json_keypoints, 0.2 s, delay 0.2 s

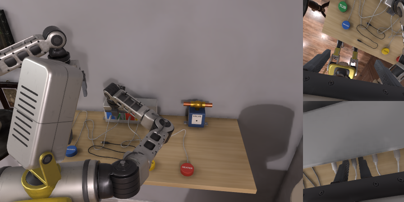R 574 -190 934, 33 -7 -94, -21 -98 0, 23. L 340 -33 1232, 0 0 -100, 0 -100 0, 110. Base. Camera -439 -265 1698, 83 -7 -56, -10 -99 -2
{"right": {"points": [535.0, -181.0, 1046.9, 579.0, -168.7, 933.9, 570.0, -211.0, 934.0]}, "left": {"points": [340.3, -32.9, 1351.5, 340.3, -97.9, 1231.5, 340.3, 32.1, 1231.5]}, "base": [0.0, 0.0, 0.000]}

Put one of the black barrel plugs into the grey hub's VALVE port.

{"right": {"points": [527.3, -180.2, 1059.8, 571.3, -165.8, 947.0, 564.2, -208.5, 947.1]}, "left": {"points": [339.9, -32.7, 1351.7, 339.8, -97.8, 1231.7, 339.9, 32.2, 1231.7]}, "base": [-0.3, 0.0, 0.000]}
